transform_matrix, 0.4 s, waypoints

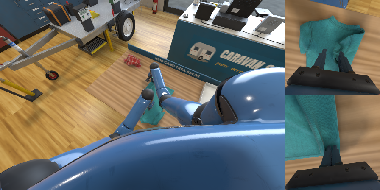R 608 -303 18, 8 -10 -99, 76 65 0, 7. L 338 -136 92, 3 -2 -100, 77 64 1, 40. Base. Head -18 62. Camera 90 -20 808, 45 -14 -88, -31 -95 0
right matrix: -0.640 0.764 0.081 0.608 0.758 0.645 -0.098 -0.303 -0.127 -0.001 -0.992 0.018; gripper: 0.007
left matrix: -0.641 0.767 0.029 0.338 0.767 0.641 -0.024 -0.136 -0.037 0.006 -0.999 0.092; gripper: 0.040
base: 0.000 0.000 0.000
head: -0.312 1.082

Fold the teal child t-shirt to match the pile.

right matrix: -0.640 0.764 0.082 0.609 0.758 0.645 -0.096 -0.302 -0.126 0.001 -0.992 0.019; gripper: 0.008
left matrix: -0.641 0.767 0.028 0.339 0.767 0.641 -0.024 -0.136 -0.037 0.006 -0.999 0.092
